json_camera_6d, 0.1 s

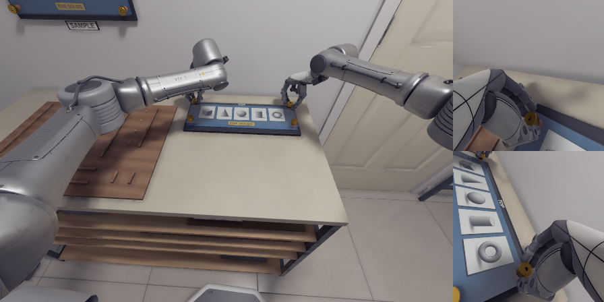R 258 -194 784, 1 66 75, -63 -58 52, 24, tips 15 30 134, 25 70 135, 7 71 135, -11 43 71. L -127 -212 799, 1 66 75, 77 47 -43, 23, tips 15 -32 134, 26 -71 135, 7 -70 135, -11 -43 71. Base. Camera 506, 0 -66 -75
{"right": {"position": [0.258, -0.194, 0.784], "rotation": [-0.774, 0.478, -0.416, -0.633, -0.577, 0.516], "gripper": 0.024, "thumb": [0.015, 0.030, 0.134], "index": [0.025, 0.070, 0.135], "middle": [0.007, 0.071, 0.135], "ring": [-0.011, 0.043, 0.071]}, "left": {"position": [-0.127, -0.212, 0.799], "rotation": [0.633, -0.586, 0.506, 0.774, 0.466, -0.428], "gripper": 0.023, "thumb": [0.015, -0.032, 0.134], "index": [0.026, -0.071, 0.135], "middle": [0.007, -0.070, 0.135], "ring": [-0.011, -0.043, 0.071]}, "base": [0.000, 0.000, 0.000]}

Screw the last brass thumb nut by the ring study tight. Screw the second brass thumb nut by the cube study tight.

{"right": {"position": [0.257, -0.194, 0.784], "rotation": [-0.566, 0.615, -0.549, -0.825, -0.425, 0.374], "gripper": 0.019, "thumb": [0.015, 0.033, 0.134], "index": [0.025, 0.066, 0.135], "middle": [0.007, 0.067, 0.135], "ring": [-0.011, 0.044, 0.071]}, "left": {"position": [-0.126, -0.210, 0.799], "rotation": [0.386, -0.688, 0.615, 0.923, 0.285, -0.260], "gripper": 0.017, "thumb": [0.016, -0.034, 0.134], "index": [0.026, -0.067, 0.135], "middle": [0.007, -0.067, 0.135], "ring": [-0.011, -0.044, 0.071]}, "base": [0.000, 0.000, 0.000]}
